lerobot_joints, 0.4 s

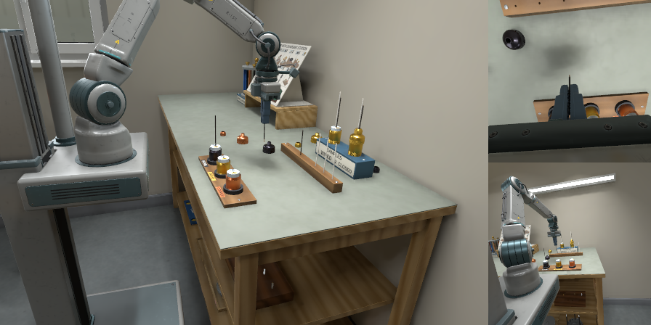R joints -34 29 -44 106 25 55 -24, 539 5 166, 1 1 -100, 6 -100 -1, 2. Torso joints 551. Base. Camera 215 -931 432, 25 89 -39, 97 -26 2
{"j1.pos": -34.2, "j2.pos": 28.5, "j3.pos": -43.8, "j4.pos": 106.1, "j5.pos": 24.6, "j6.pos": 54.6, "j7.pos": -23.8, "grip.pos": 2, "t1.pos": 551.0, "forward.pos": 0.0, "left.pos": 0.0, "turn_left.pos": 0.0}

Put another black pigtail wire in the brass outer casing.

{"j1.pos": -39.9, "j2.pos": 10.7, "j3.pos": -51.7, "j4.pos": 126.1, "j5.pos": 11.8, "j6.pos": 47.8, "j7.pos": -22.5, "grip.pos": 0, "t1.pos": 551.2, "forward.pos": 0.0, "left.pos": 0.0, "turn_left.pos": 0.0}
